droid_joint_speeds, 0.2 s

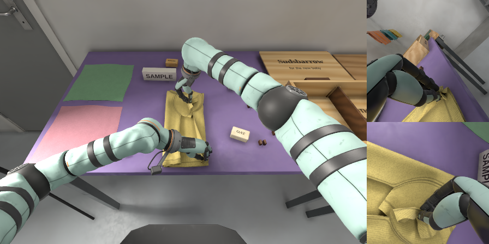R joints 84 14 -57 40 101 -93 6, 604 -20 38, -22 -37 -90, 44 79 -43, 0, tips 12 35 103, 14 47 104, 4 45 104. L joints 45 34 -54 112 84 -49 -11, 372 -66 28, 1 -41 -91, -4 91 -41, 0, tips 12 -30 105, 18 -41 105, 5 -40 106. Torso joints 222. Base. Head 0 45. Camera 153 1 515, 59 0 -81, 0 -100 0

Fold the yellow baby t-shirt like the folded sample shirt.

[0.04, -0.11, -0.03, -0.17, -0.04, 0.02, -0.01, 1.00, 0.000, 0.000, 0.000, 0.000, 0.000, 0.000, 0.000, 0.000, 0.000, -0.05, 0.01, 0.01, 0.00, 0.03, 0.06, -0.09, 1.00, 0.000, 0.000, 0.000, 0.000, 0.000, 0.000, 0.000, 0.000, 0.000, 0.000, 0.000, 0.000, 0.00, 0.00, 0.00]
